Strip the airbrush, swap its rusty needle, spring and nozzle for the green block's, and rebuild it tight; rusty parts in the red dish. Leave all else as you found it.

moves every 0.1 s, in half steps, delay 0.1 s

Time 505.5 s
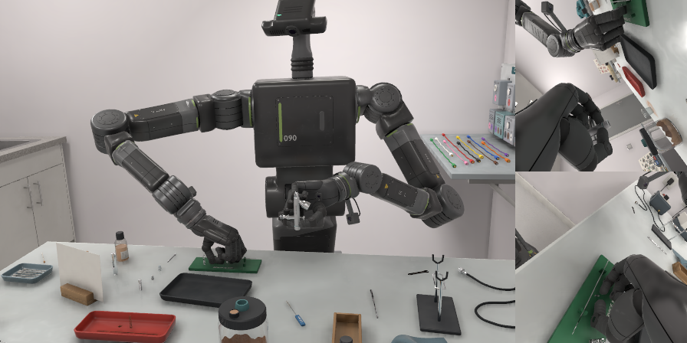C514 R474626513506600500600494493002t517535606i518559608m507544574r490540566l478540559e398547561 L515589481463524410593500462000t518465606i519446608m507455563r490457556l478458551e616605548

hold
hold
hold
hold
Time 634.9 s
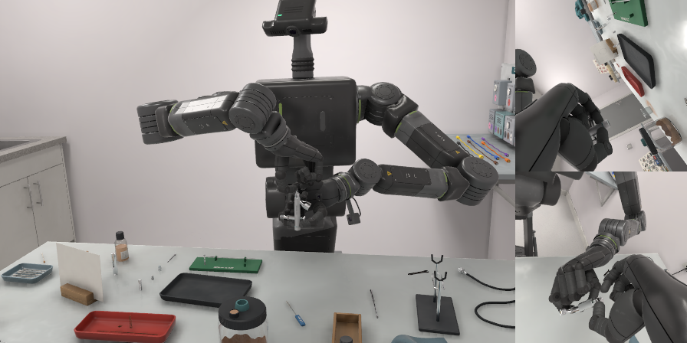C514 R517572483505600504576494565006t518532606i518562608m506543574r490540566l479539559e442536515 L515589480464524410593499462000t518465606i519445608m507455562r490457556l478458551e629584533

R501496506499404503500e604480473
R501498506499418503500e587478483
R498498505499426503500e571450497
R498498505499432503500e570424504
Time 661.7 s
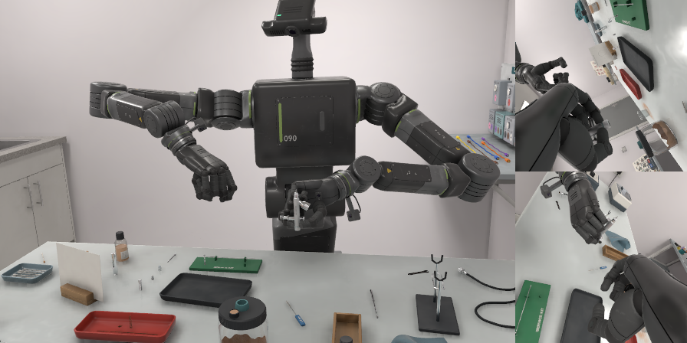C514 R470582499506600495586492449010t517529607i518565608m506544574r490540566l479539560e395528570 L515589481464529411593500462000t518465606i519445608m507455562r489457555l477458551e629581531

R417568530503488501500
R417574530501488502500
R417582530501488502500
R421586529501490502500
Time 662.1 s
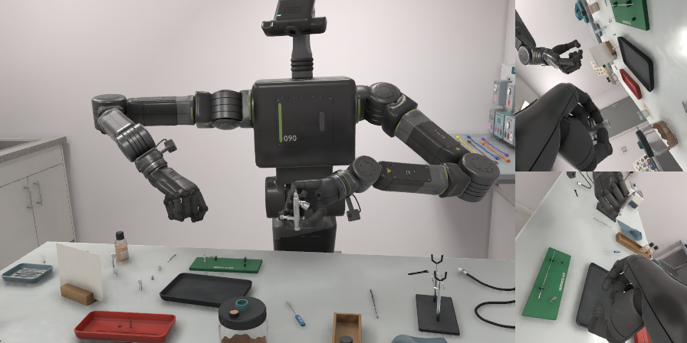C514 R452597505506600496589493456010t517529607i518565608m506544574r490540566l479539560e392537583 L515589481464529411593499462000t518465606i519445608m507455562r489457555l477458551e629581531

R428584525501492502500
R442580522501492502500
R463566514
R481550506
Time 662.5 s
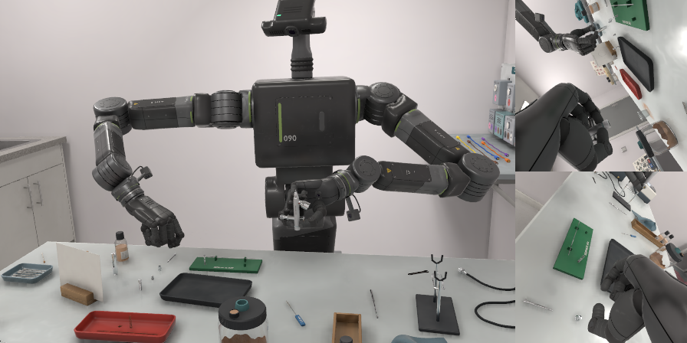C514 R437614510506600498592493461010t517529607i518565608m506544574r490540566l479539560e392541587 L515589481464529411593499462000t518465606i519445608m507455562r489457555l477458551e629581531

R495532502
R500516500
R502506499
hold
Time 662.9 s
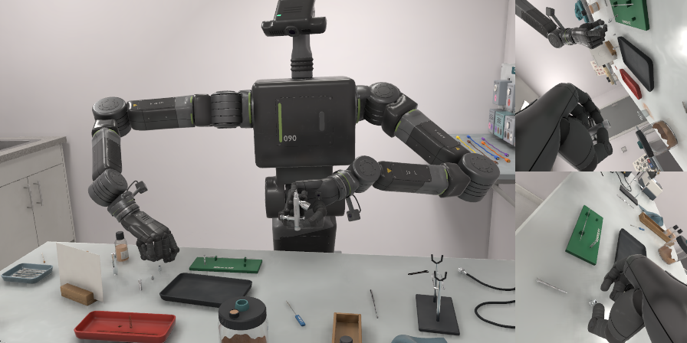C514 R434622511506600498592494462010t517529607i518565608m506544574r490540566l479539560e392541585 L515589481464529411593499462000t518465606i519445608m507455562r489457555l477458551e629581531

R503498501
hold
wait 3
R504496498
R505496498
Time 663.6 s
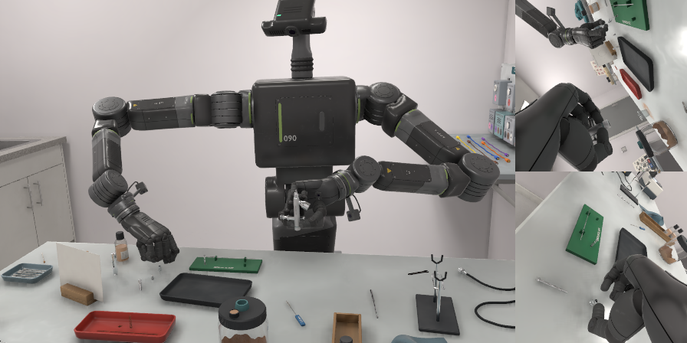C514 R434623511506600498592494462010t517529607i518565608m506544574r490540566l479539560e392541585 L515589481464529411593499462000t518465606i519445608m507455562r489457555l477458551e629581531

hold
R503498501500498500500
hold
hold
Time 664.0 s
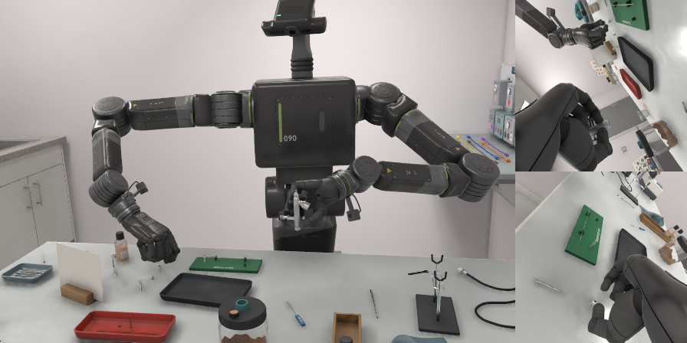C514 R434623511506600498593494463010t517529607i518565608m506544574r490540566l479539560e392541584 L515589481464529411593499462000t518465606i519445608m507455562r489457555l477458551e629581531

R500500500
R500504500
R498510501
R499514503
R501516502
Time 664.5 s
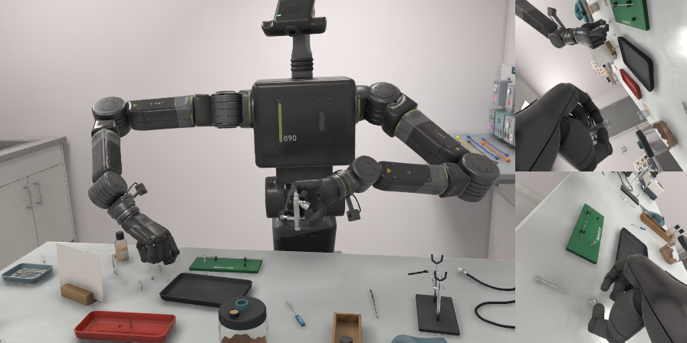C514 R434624511506600498593494463010t517529607i518565608m506544574r490540566l479539560e392541584 L515589481464529411593499462000t518465606i519445608m507455562r489457555l477458551e629581531

R501516502
R503512501
R502506499
Lt501484491i504515489
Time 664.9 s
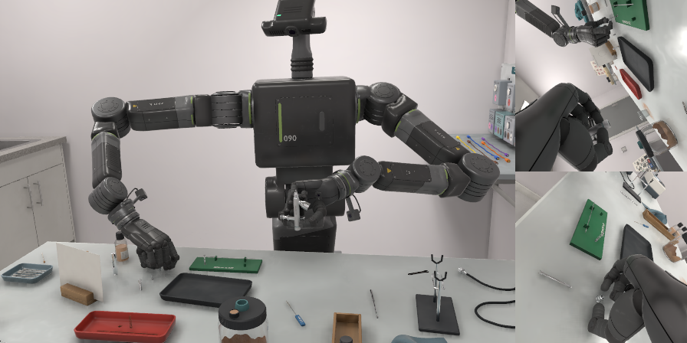C514 R434627511506600498593494463010t517529607i518565608m506544574r490540566l479539560e392541582 L515589481464529411593499462000t518465606i519445608m507455562r489457555l477458551e629581531

hold
hold
Rt500505500i500494500
hold
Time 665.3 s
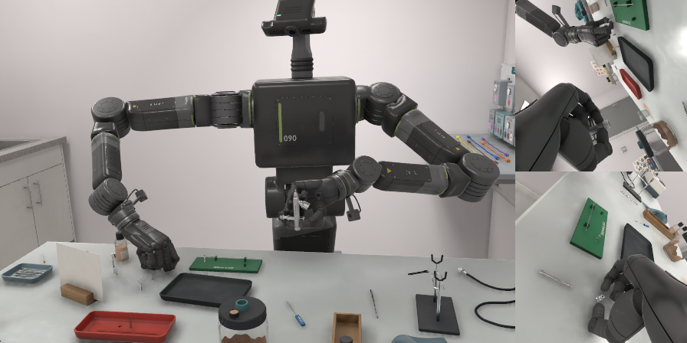C514 R434628511506600498593494463010t517529607i518565608m506544574r490540566l479539560e393541582 L515589481464529411593499462000t518465606i519445608m507455562r489457555l477458551e629581531

Ri500494500
Ri501494499
Rt500501500i501494500
Rt500501500i501494500
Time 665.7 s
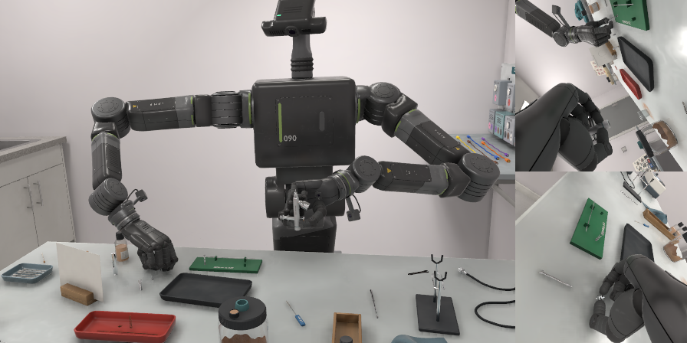C514 R434628511506600498593494463002t517534607i518558608m506544574r490540566l479539560e392541582 L515589481464529411593499462000t518465606i519445608m507455562r489457555l477458551e629581531

Rt500503500i500495500
Rt500499499i500499499
Rt501502498i501498497m500500498r500500499l500500499
Rm500500497r500500497l501500497
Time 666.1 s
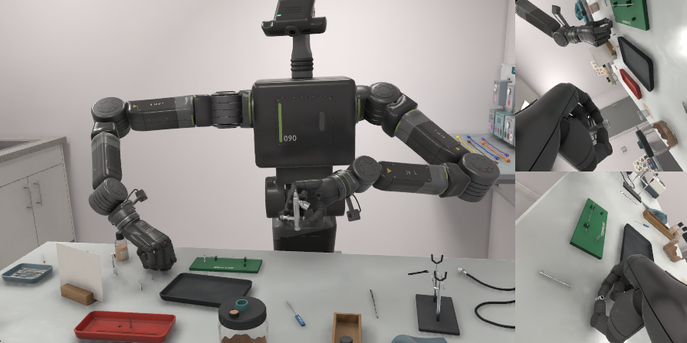C514 R434628511506600498593494463000t517535607i519554609m506544574r490540566l479539560e392541582 L515589481464529411593499462000t518465606i519445608m507455562r489457555l477458551e629581531

Ri500497499m500500497
Rm500500497r500500497
Rm500500497r500500497l500500498
Rm500500497
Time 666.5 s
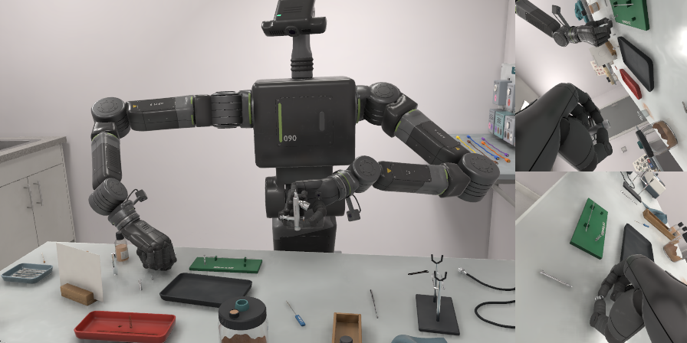C514 R434628511506600498593494463000t518535606i519553608m506544571r490540563l479539557e392541582 L515589481464529411593499462000t518465606i519445608m507455562r489457555l477458551e629581531

Rr499501498l500501498
hold
hold
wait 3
R501492502
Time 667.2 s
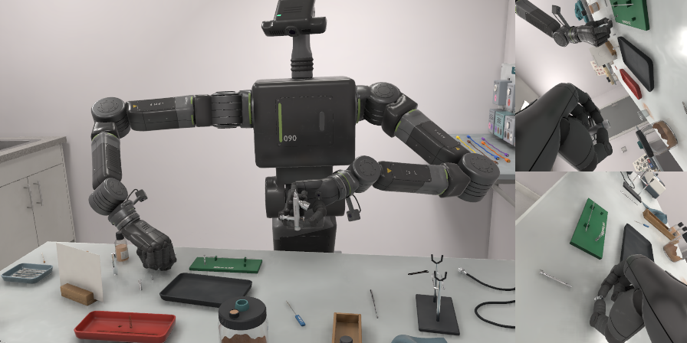C514 R434628511506600498593494463000t518535606i519553608m506544568r490541560l479540555e392541582 L515589481464529411593499462000t518465606i519445608m507455562r489457555l477458551e629581531

R503482501
R506466499
R514450496
R529428491
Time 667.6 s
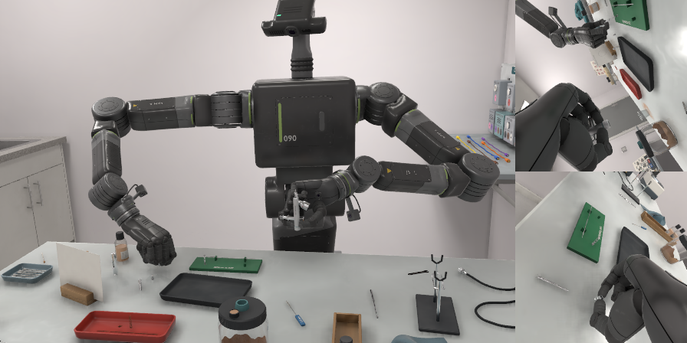C514 R434623511506600498593494463000t518535606i519553608m506544568r490541560l479540555e392541583 L515589481464529411593499462000t518465606i519445608m507455562r489457555l477458551e629581531

R546414486500498500500
R563404479500496500500
R574400474500494500500
R579402471
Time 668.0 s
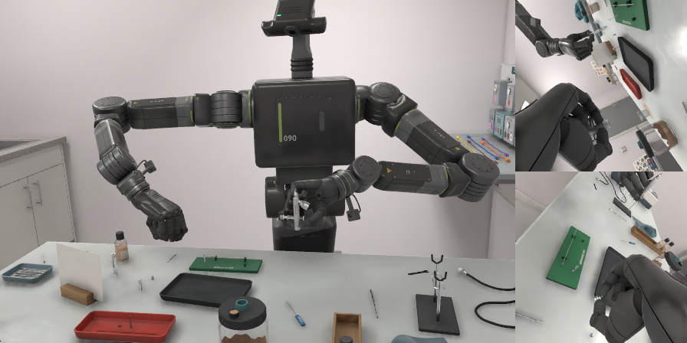C514 R444605507506600497593494464000t518535606i519553608m506544568r490541560l479540555e392540584 L515589481464529411593499462000t518465606i519445608m507455562r489457555l477458551e629581531

R580408473502496499500
R578418474502496499500
R578422474500494500500
R578428474
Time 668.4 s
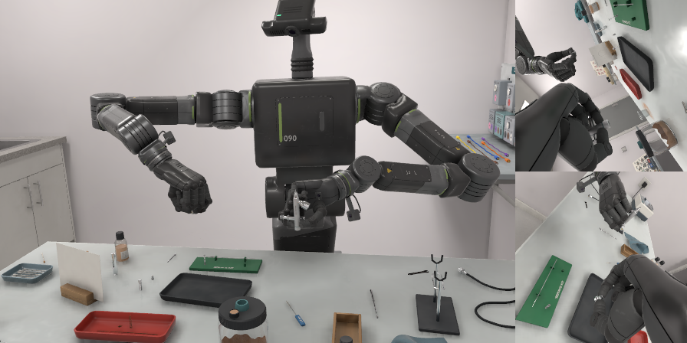C514 R460587501506600498594494467000t518535606i519553608m506544568r490541560l479540555e394535574 L515589481464529411593499462000t518465606i519445608m507455562r489457555l477458551e629581531

R581434475499496498500
R581442475499494498500
R580446473
R578452474500496500500
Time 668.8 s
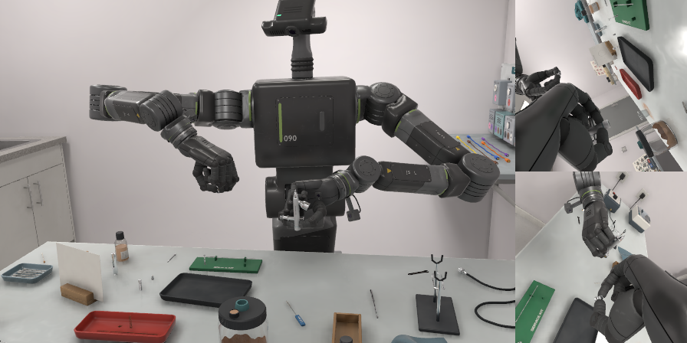C514 R476574496506600498596494471000t518535606i519553608m506544568r490541560l479540555e398528561 L515589481464529411593499462000t518465606i519445608m507455562r489457555l477458551e629581531

R579458476500496500500
R579464476499496498500
R579470476499496498500e546470442
R578474474499494498500t499502499e553468441
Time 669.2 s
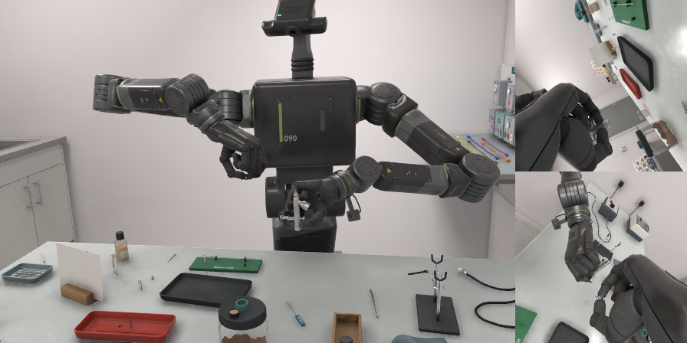C514 R493566490506600499596493474000t518535606i519553608m506544568r490541560l479540555e407522547 L515589480464529411593499462000t518465606i519445608m507455562r489457555l477458551e629581531

R578480474
R577486477498496501500
R574492478498496501500
R560498482499496498500
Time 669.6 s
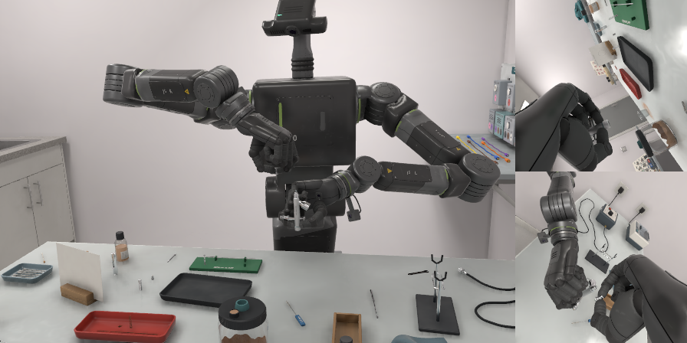C514 R509563485506600499597494477000t517535606i519553608m506544568r490541560l479540555e418516535 L515589480464529411593500462000t518465606i519445608m507455562r489457555l477458551e629581531

R543506488e534494474
R522508495e518496487
R509506500498500501500
hold
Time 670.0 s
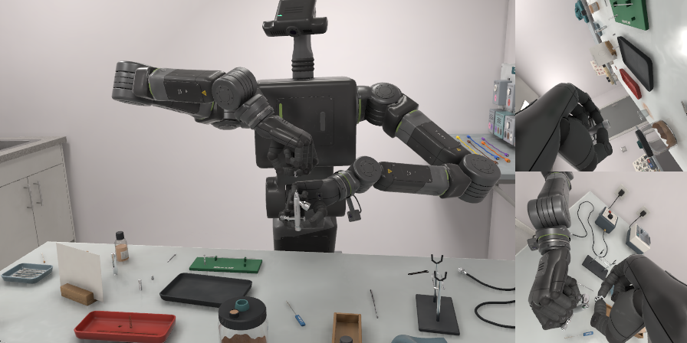C514 R516564482507600499597493478000t517535606i519553608m506544568r490541560l479540555e425515529 L515590480464529411593500462000t518465606i519445608m507455562r489457555l477458551e629581531

R501500502
hold
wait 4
R498498505
hold
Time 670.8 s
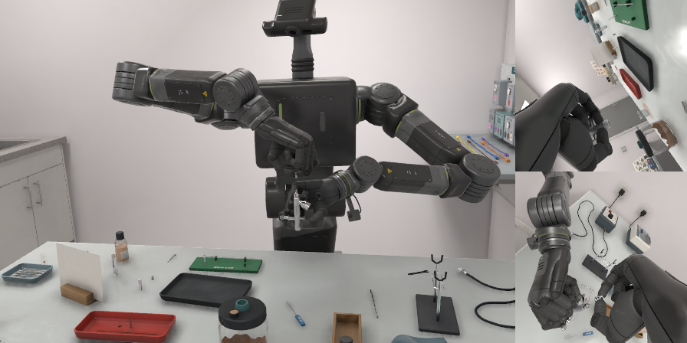C514 R517565482506600498597493479000t517535606i519553608m506544568r490541560l479540555e426515529 L515589480464529411593500462000t518465606i519445608m507455562r489457555l477458551e629581531

hold
hold
R501498502500498500500
R500498500499492498500
R501498497499476498500
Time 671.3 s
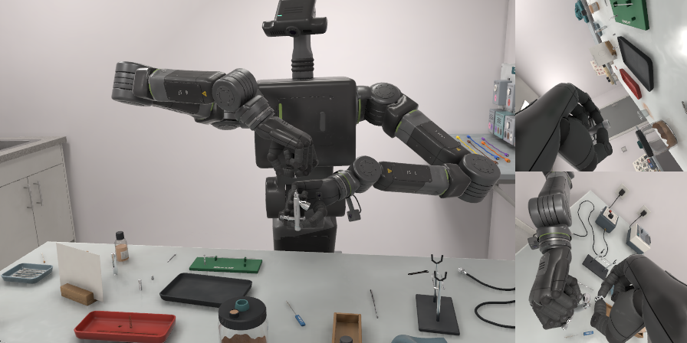C514 R516565482507600498598493479000t517535606i519553608m506544568r490541560l479540555e425515529 L515589480464529411593500462000t518465606i519445608m507455562r489457555l477458551e629581531

R501500497499458498500
R503500501499436498500
R502500504499418498500e551534458
R504500505498408501500
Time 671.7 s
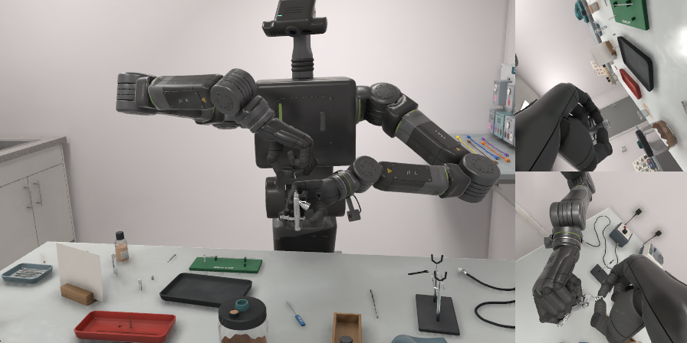C514 R516565481508600500599492507000t517535606i519553608m506544568r490541560l479540555e429522525 L515589480464529411593500462000t518465606i519445608m507455562r489457555l477458551e629581531

R504498505498406501500
R503500507498406501500e592512457
R501500508497406499500e598504461
R501498506498406501500e601500471
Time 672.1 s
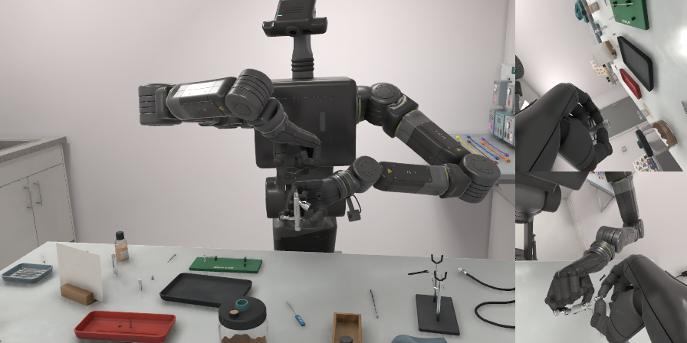C514 R517565482507600505568492573000t517535606i519553608m506544568r490541560l479540555e450527513 L515589480464529411593500462000t518465606i519445608m507455562r489457555l477458551e629581531

R501500506498408501500
R501500506496418502500e585476489
R501502506496432502500e572434505
R497498503496444502500e569418513
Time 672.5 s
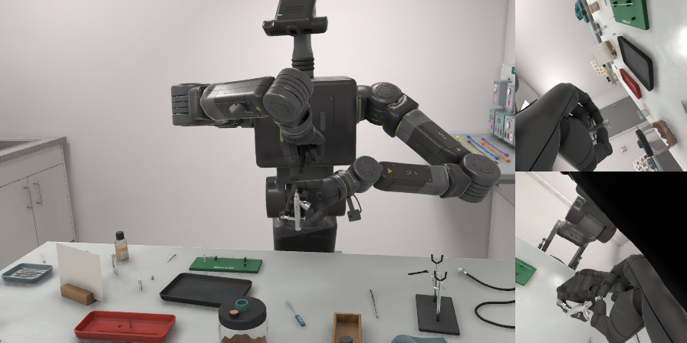C514 R517566483505600507519492598000t517535606i519553608m506544568r490541560l479540555e463526511 L515589480464529411593500462000t518465606i519445608m507455562r489457555l477458551e629581531

R495496502498456501500e560432517
R495498502500472500500e541460513
R496498502
hold
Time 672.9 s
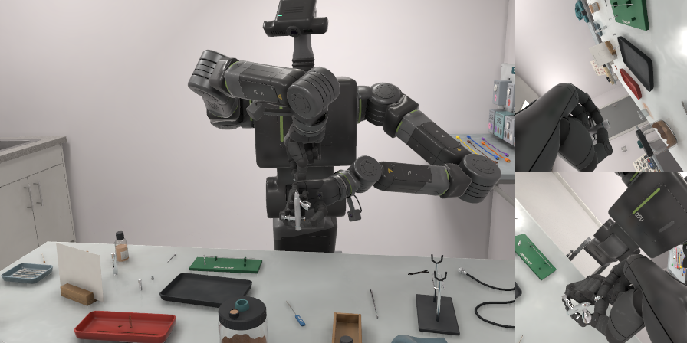C514 R517566483502600507487493599000t517535606i519553608m506544568r490541560l479540555e475512513 L515589481464529411593500462000t518465606i519445608m507455562r489457555l477458551e629581531

R497500503498500501500
hold
R499498503
hold
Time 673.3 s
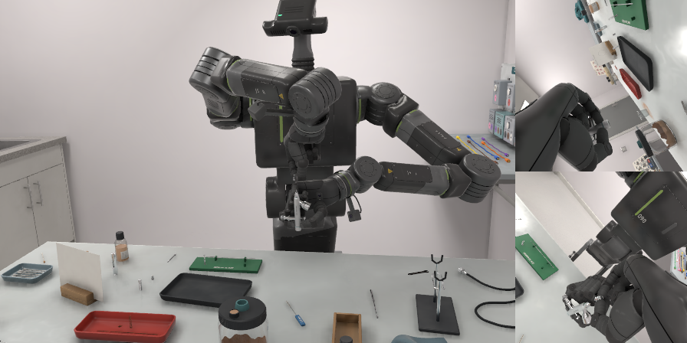C514 R517566483502600506486494599000t517535606i519553608m506544568r490541560l479540555e475511514 L515589480464529411593500462000t518465606i519445608m507455562r489457555l477458551e629581531

hold
hold
hold
R497498503
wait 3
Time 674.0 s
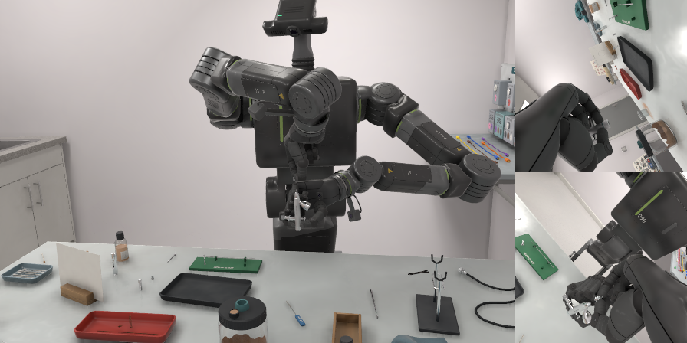C514 R517566483502600506486494599000t517535606i519553608m506544568r490541560l479540555e475511514 L515589480464529411593500462000t518465606i519445608m507455562r489457555l477458551e629581531

R497500503
R497504503
R499508503
R500512500
R500516500503500501500e502522495
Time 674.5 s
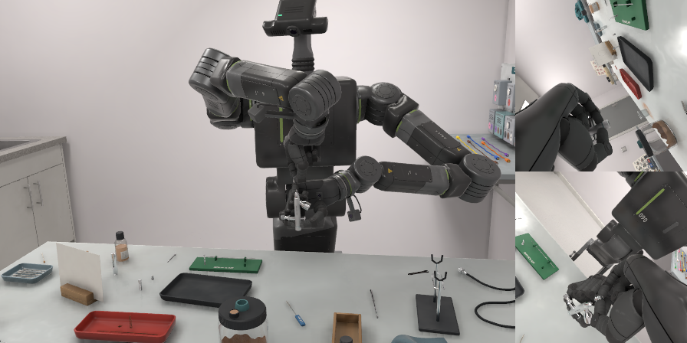C514 R517567483502600506486494599000t517535606i519553608m506544568r490541560l479540555e475512513 L515589480464529411593500462000t518465606i519445608m507455562r489457555l477458551e629581531

R499516503e499524492
R499512503e498518495
R499506503
R499506503
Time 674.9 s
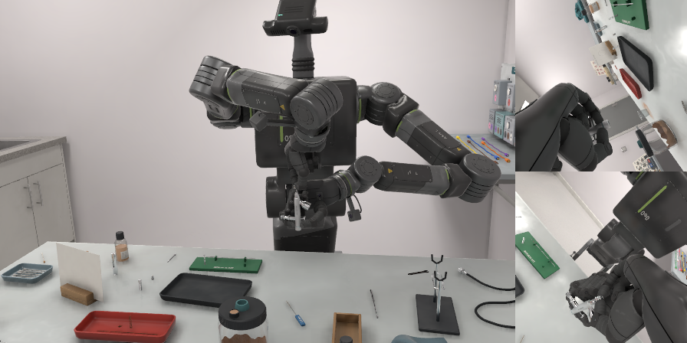C514 R517570483501600508486493599000t517535606i519553608m506544568r490541560l479540555e475515512 L515589480464529411593500462000t518465606i519445608m507455562r489457555l477458551e629581531

R497504503
R497504503
R499504503
R499502503
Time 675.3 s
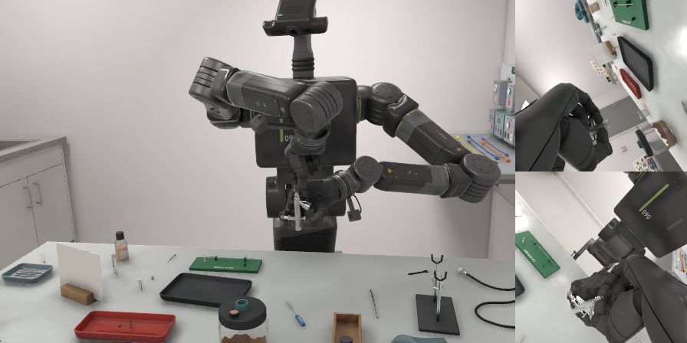C514 R517572483501600508486493599000t517535606i519553608m506544568r490541560l479540555e474516512 L515589481464529411593500462000t518465606i519445608m507455562r489457555l477458551e629581531

hold
Rt501502500i501498499
Rt501502500
Ri500498499
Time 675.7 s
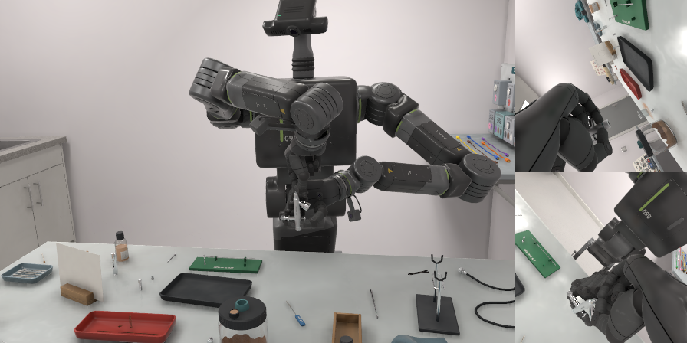C514 R517572483501600508486493599000t517537605i520551607m506544567r490541560l479540555e474517512 L515589480464529411593500462000t518465606i519445608m507455562r489457555l477458551e629581531

Ri500498499
Rt500502499
hold
Rt500502500i500499500
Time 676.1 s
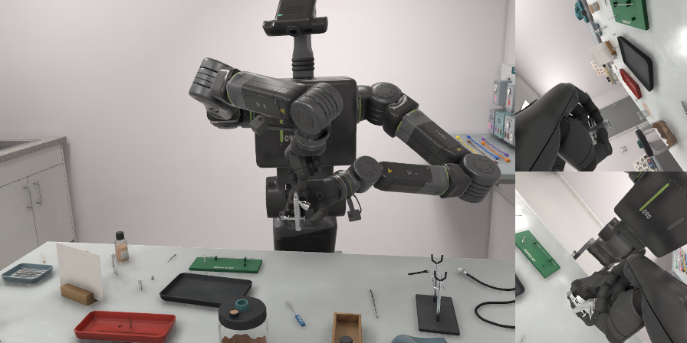C514 R517572483501600508486493599000t518538605i520550607m506544568r490541560l479540555e474517512 L515589480464529411593500462000t518465606i519445608m507455562r489457555l477458551e629581531

hold
hold
hold
hold
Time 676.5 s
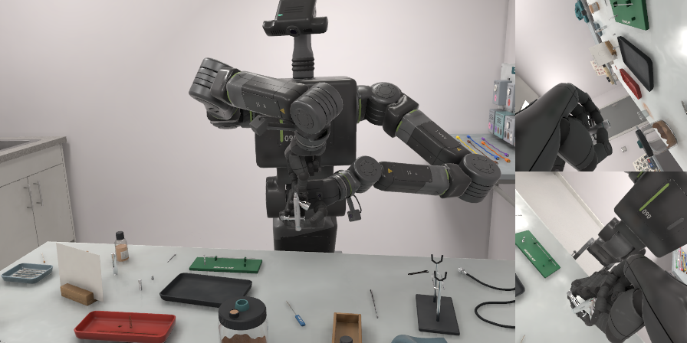C514 R517572483501600508486493599000t517538606i519550607m506544568r490541560l479540555e474517512 L515589480464529411593500462000t518465606i519445608m507455562r489457555l477458551e629581531

hold
hold
hold
Rr500500501
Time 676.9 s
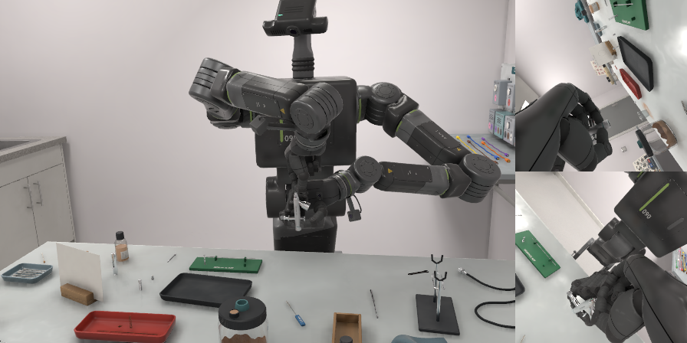C514 R517572483501600508486493599000t517538606i519550607m506544568r490541560l479540555e474517512 L515589480464529411593500462000t518465606i519445608m507455562r489457555l477458551e629581531

hold
hold
hold
hold
